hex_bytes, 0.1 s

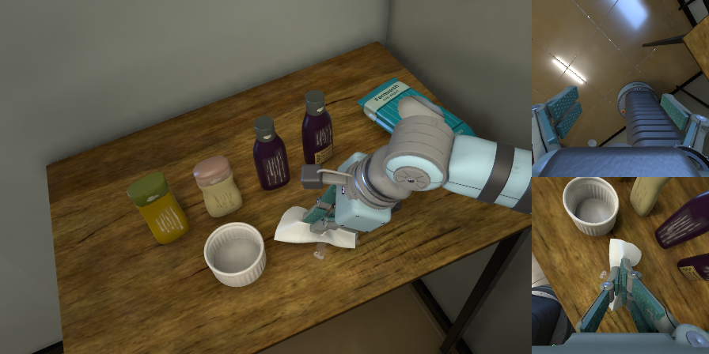R 4 558 346, -45 86 22, 14 -17 97, 2. L -333 354 -169, 0 100 0, 39 0 92, 120. Camera 614, -11 78 61, 99 14 0

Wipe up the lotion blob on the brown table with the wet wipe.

84E835779800800800FFF800800800800800800000
